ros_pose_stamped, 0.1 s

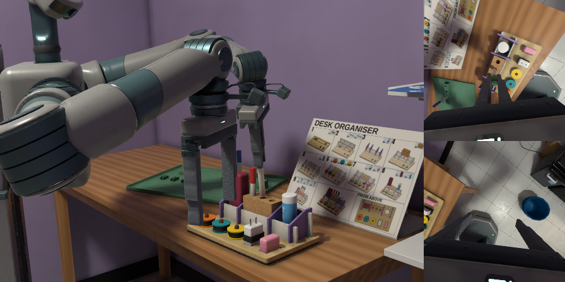R 349 -481 971, 0 0 -100, -63 -78 0, 128. L 573 -51 938, 13 20 -97, -53 -81 -24, 15. Base. Camera 158 -1353 1269, 21 96 -20, 97 -22 -4
right_pose: {position: {x: 0.3488, y: -0.4808, z: 0.9714}, orientation: {x: -0.943, y: 0.333, z: -0.002, w: 0.000}}
right_gripper: {position: 0.1280}
left_pose: {position: {x: 0.5728, y: -0.0509, z: 0.9380}, orientation: {x: -0.952, y: 0.282, z: -0.035, w: 0.114}}
left_gripper: {position: 0.0154}
base: {forward: 0.0000, left: 0.0000, turn_left: 0.000}

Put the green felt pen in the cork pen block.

right_pose: {position: {x: 0.3487, y: -0.4809, z: 0.9714}, orientation: {x: -0.943, y: 0.333, z: -0.002, w: 0.000}}
left_pose: {position: {x: 0.5717, y: -0.0520, z: 0.9320}, orientation: {x: -0.950, y: 0.286, z: -0.039, w: 0.116}}
left_gripper: {position: 0.0074}
base: {forward: 0.0000, left: 0.0001, turn_left: 0.000}
